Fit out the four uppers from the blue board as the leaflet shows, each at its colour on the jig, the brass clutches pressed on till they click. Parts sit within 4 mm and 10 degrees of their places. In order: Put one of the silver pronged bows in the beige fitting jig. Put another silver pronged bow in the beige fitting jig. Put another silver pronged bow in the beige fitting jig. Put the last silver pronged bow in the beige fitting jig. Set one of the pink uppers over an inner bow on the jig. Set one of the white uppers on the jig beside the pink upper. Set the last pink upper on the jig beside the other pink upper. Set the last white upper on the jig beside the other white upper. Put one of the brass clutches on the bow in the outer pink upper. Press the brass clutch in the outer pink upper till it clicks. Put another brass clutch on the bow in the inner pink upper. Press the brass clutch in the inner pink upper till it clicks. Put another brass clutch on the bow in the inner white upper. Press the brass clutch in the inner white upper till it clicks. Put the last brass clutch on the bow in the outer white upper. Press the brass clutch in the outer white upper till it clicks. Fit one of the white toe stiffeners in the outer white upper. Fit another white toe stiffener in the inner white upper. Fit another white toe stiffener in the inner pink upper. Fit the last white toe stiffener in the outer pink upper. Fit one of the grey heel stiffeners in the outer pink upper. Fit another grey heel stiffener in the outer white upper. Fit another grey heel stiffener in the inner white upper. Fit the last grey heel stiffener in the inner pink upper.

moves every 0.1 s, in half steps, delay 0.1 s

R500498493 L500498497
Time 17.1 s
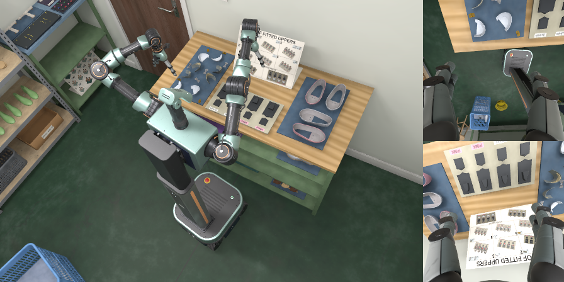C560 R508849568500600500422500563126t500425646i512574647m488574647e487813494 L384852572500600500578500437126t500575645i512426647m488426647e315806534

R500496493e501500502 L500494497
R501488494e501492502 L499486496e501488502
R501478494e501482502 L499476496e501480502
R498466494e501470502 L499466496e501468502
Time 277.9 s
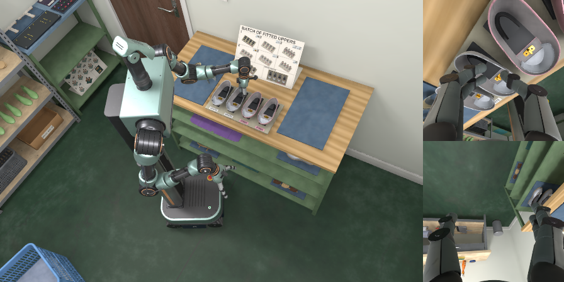C560 R467884405537593499529490595126t500425646i512574647m488574647e373860398 L491908562491600498516499401023t500521645i512480646m488480647e416855562

L440498614510454501500
L438498612510454501500
L438496612510454501500
L441496609510454501500
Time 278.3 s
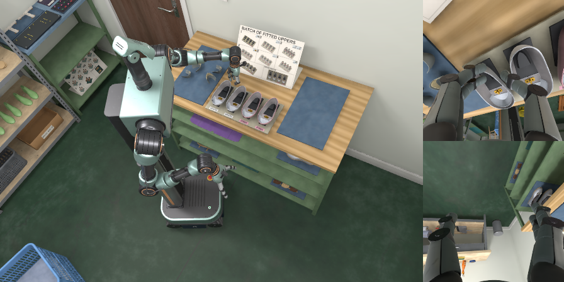C560 R467884405537593499529490595126t500425646i512574647m488574647e373860398 L478908586489599502548507412023t500521645i512480646m488480647e405843583

L442496608511454500500
L446498598511458500500
L450498591510464501500
L461500570507472501500
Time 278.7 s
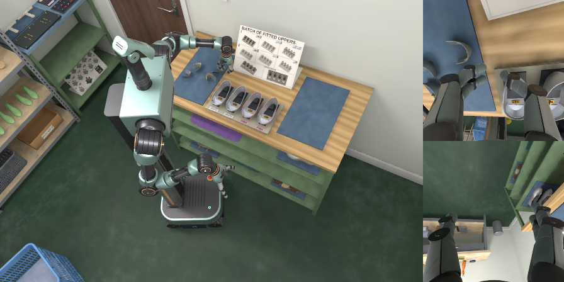C560 R467884405537593499529490595126t500425646i512574647m488574647e373860398 L466908609488599506574513434023t500521645i512480646m488480647e398826598

L469500553506478500500
L478502535504484498500
L486504520503490500500
L493502507
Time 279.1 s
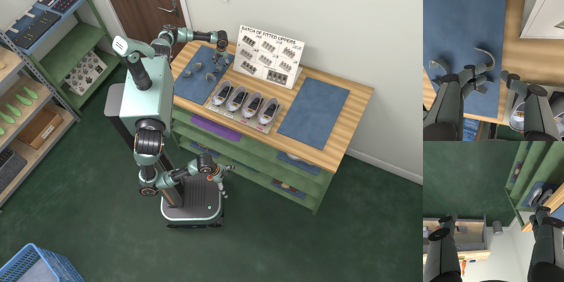C560 R467884405537593499529490595126t500425646i512574647m488574647e373861399 L460909622487599507584515448023t500521645i512480647m488480647e396819602

hold
L497498497501500499500
L497498497
hold
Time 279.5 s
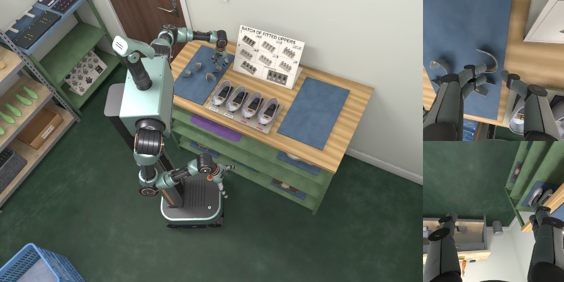C560 R467884405537593499529490595126t500425646i512574647m488574647e373861399 L459910623487599508585515450023t500521645i512480647m488480647e396819602

hold
hold
hold
L498496496
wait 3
L501506496
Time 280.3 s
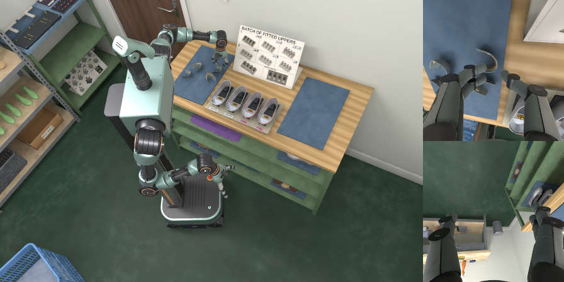C560 R467884405537593499529490595126t500425646i512574647m488574647e373861399 L459909623487599508585515450023t500521645i512480647m488480647e396819602

L503516494
L500528494500502500500
L497536497
L496536499
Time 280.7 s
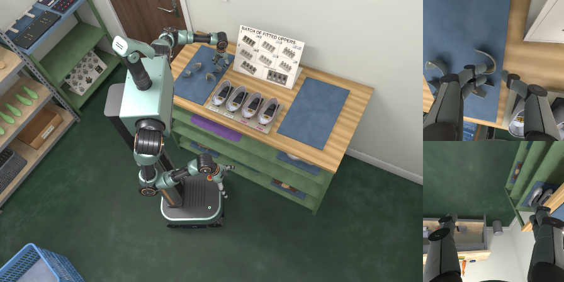C560 R467884405537593499529490595126t500425646i512574647m488574647e373861399 L459913623487599508585515449023t500521645i512480647m488480647e396824600

L496530499
L496522499
L496514499
L497506500
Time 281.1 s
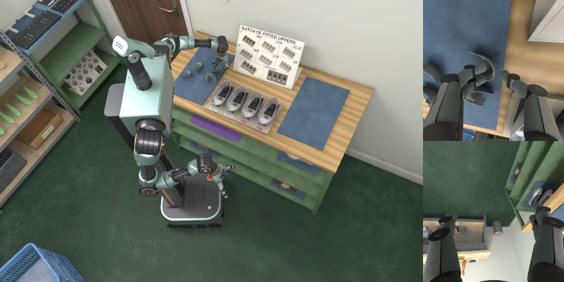C560 R467884405537593499529490595126t500425646i512574647m488574647e373861399 L459920623487599508585515449023t500521645i512480647m488480647e397830595

hold
hold
Lt500497500i500504500m500504500
Lt500496500i500505500m500505500
Lt500496500
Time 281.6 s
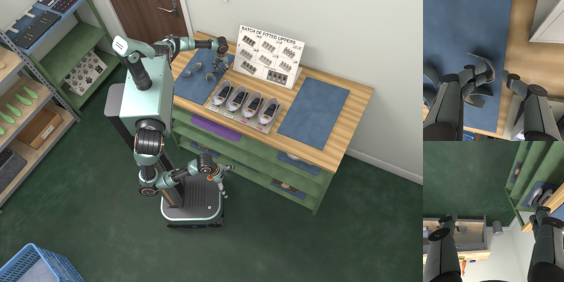C560 R467884405537593499529490595126t500425646i512574647m488574647e373861399 L459921623487599508585515449022t500520645i512480647m488480647e398831595

Lt500496500i500505500m500505500
Lt500496500i500505500m500505500
Lt500496500i500505500m500505500
Lt500496500i500505500m500505500
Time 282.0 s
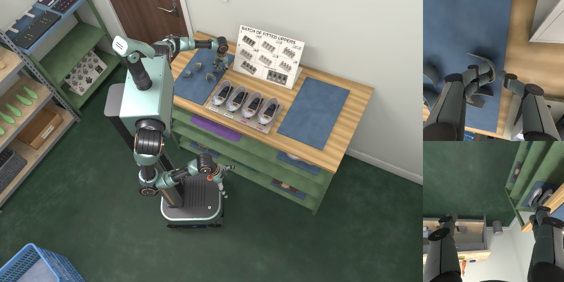C560 R467884405537593499529490595126t500425646i512574647m488574647e373861399 L459921623487599508585515449011t500515645i512486647m488486647e398831595

Lt500496500i500505500m500505500
Lt500499499i500502499m500502499
Lt500494497i500505497m500505497
Lt500489495i500508496m500508496
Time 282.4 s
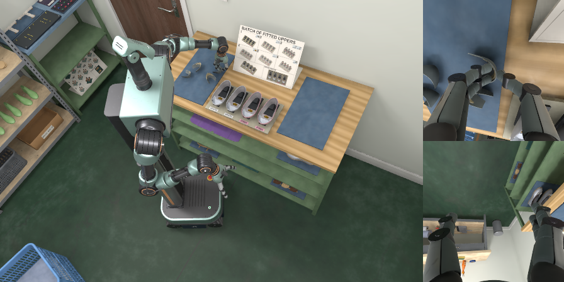C560 R467884405537593499529490595126t500425646i512574647m488574647e373861399 L459921623487599508585515449006t500513646i512490647m488490647e398831595

Lt500488494i500508496m500509496
Lt500488495i500508497
hold
hold
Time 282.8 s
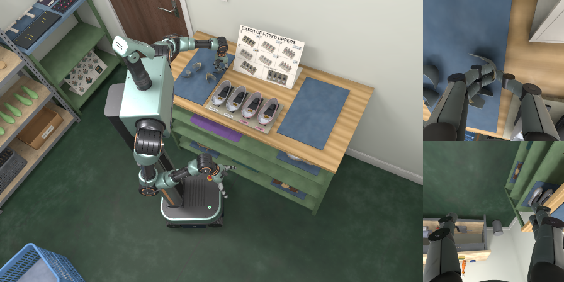C560 R467884405537593499529490595126t500425646i512574647m488574647e373861399 L459921623487599508585515449003t500511644i512491646m488490646e398831595

L497486497
L500470497
L501444496500506500500
L507424490499516501500
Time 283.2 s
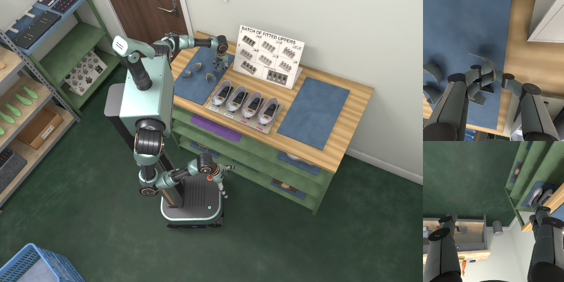C560 R467884405537593499529490595126t500425646i512574647m488574647e373861399 L459917623487599508584515449003t500511644i512490646m488490646e397829596

L519416477496538502500
L533418462493560502500
L542438449492578503500
L551462443490590505500
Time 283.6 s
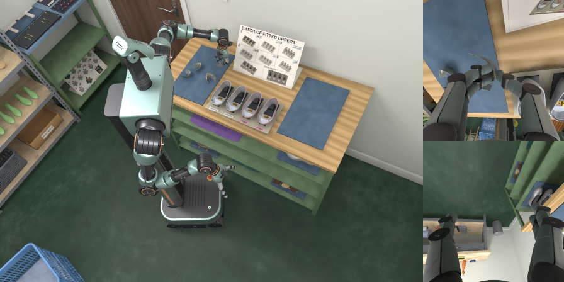C560 R467884405537593499529490595126t500425646i512574647m488574647e373861399 L464901617489599509563514424003t500511644i512490646m488490646e397814604

L556480440490598505500
L553490440492598503500
L553496440493598504500
L553498440495600506500
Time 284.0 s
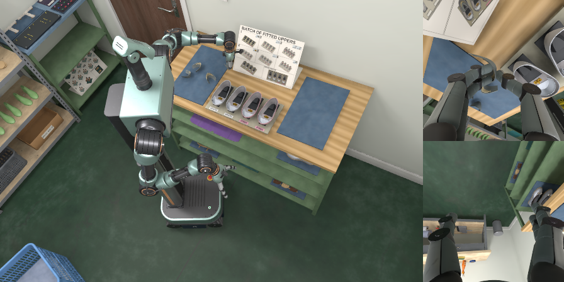C560 R467884405537593499529490595126t500425646i512574647m488574647e373861399 L476897605492599509498509400003t500511644i512490646m488490646e401825599

L553498440496598504500
L553498440496598504500
L555498439497600506500
L552498442497600506500
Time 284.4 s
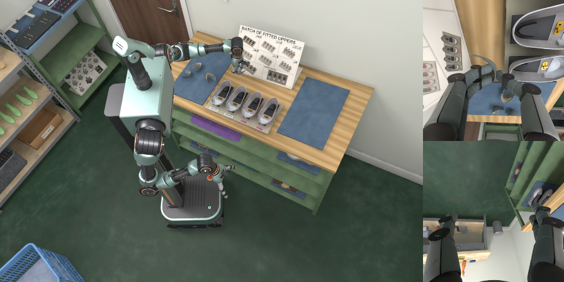C560 R467884405537593499529490595126t500425646i512574647m488574647e373861399 L488897593495599511433505426003t500511644i512490646m488490646e410840586

L553498440497602506500
L554498443500598506500
L555498442500600506500
L552496442502598507500
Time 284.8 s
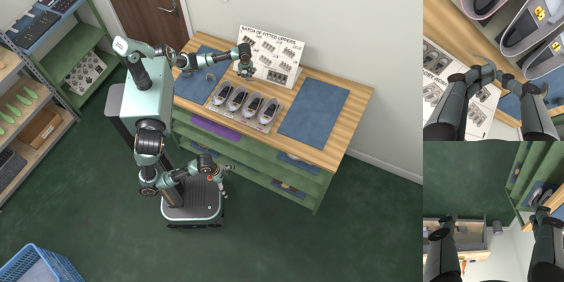C560 R467884405537593499529490595126t500425646i512574647m488574647e373860399 L500898581499599512401500489003t500511644i512490646m488490646e420848573

L553496440502600507500
L553498440502598507500
L552498442504600507500
L553498443504600507500
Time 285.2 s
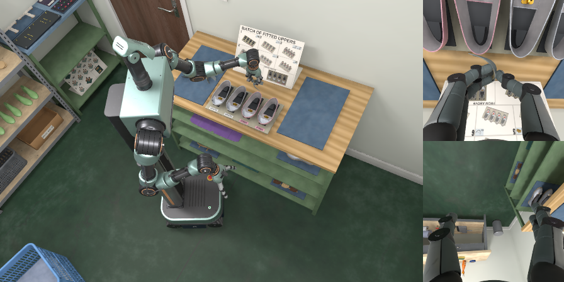C560 R467884405537593499529490595126t500425646i512574647m488574647e373860399 L512897568502599512418495558003t500511644i512490646m488490646e431851559

L553498443506598508500
L553498440506598508500
L552500442506598508500
L552502445507596507500
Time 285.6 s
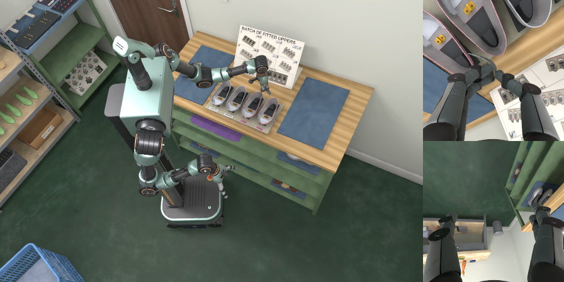C560 R467884405537593499529490595126t500425646i512574647m488574647e373860399 L524898556505599513477488597003t500511644i512490646m488490646e441850546

L547506451507588507500
L540512455507578507500
L530518465506560505500
L523522475504544504500
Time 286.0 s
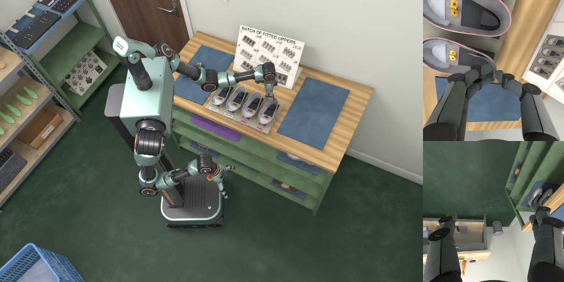C560 R467884405537593499529490595126t500425646i512574647m488574647e373860399 L534900546508599515537484592003t500511644i512490646m488490646e449846537

L512522484501526501500
L503516494500512500500
L499510499
hold
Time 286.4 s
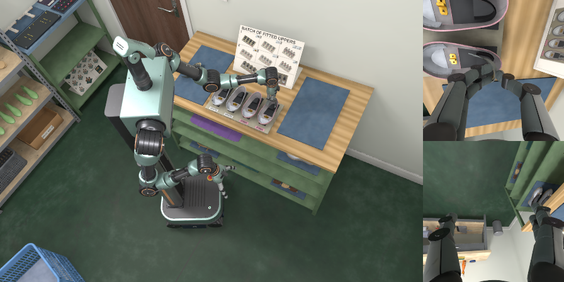C560 R467884405537593499529490595126t500425646i512574647m488574647e373860398 L536904543509599514552483584003t500511644i512490646m488490646e451844534

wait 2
L497498500
hold
L497498503
hold
L496498502
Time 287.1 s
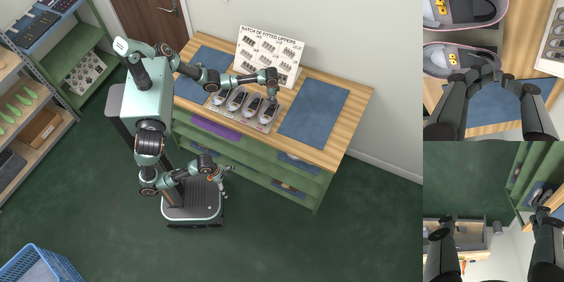C560 R467884405537593499529490595126t500425646i512574647m488574647e373860398 L536905543509599514552483584003t500511644i512490646m488490646e452844534

hold
hold
L499510501501504499500t500490496i500509496
L497524503501506499500
